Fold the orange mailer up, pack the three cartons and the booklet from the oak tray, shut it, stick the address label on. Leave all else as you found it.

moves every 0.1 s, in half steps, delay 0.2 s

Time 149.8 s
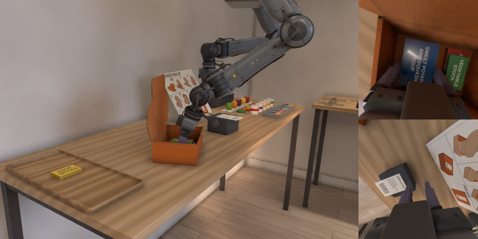C515 R538563605500600501434499576034e624495624 L502599503468594506518500598084e590493484

hold
hold
hold
hold
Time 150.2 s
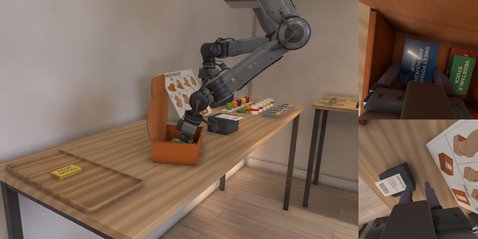C515 R538563605500600501434500576034e624495624 L502602503468594506518500598094e589493484

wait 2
L500474500
L500446500
L502424499
L499412496500498500477
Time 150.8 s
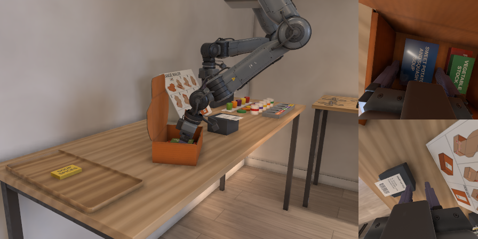C515 R538563605500600501434500576034e624495624 L502598503468594506518500598094e592491483

L495414476500494500500
L491430453500490500500
L486460422500484500500
L482488402502480499500
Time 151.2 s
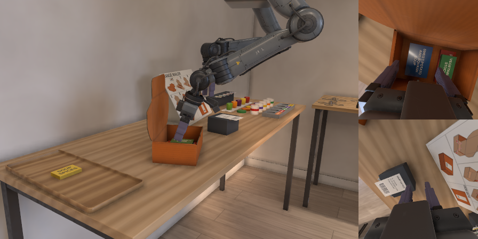C515 R538563605500600501434500576034e624495624 L502580500468594505515500599081e599485481

L482500395500478497500
L484500394500478497500
L484500394500478500500
L484500394500478500500
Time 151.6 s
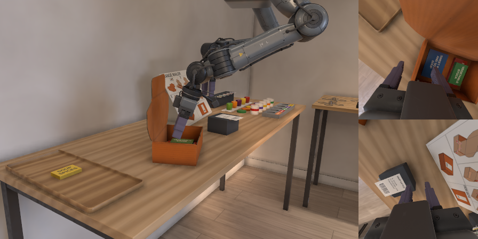C515 R538563605500600501434500576034e624495624 L498577476469595500497499600071e596487478

L483500397502478499500
L480500396500478497500
L474500398499476498500
L462500409500472500500
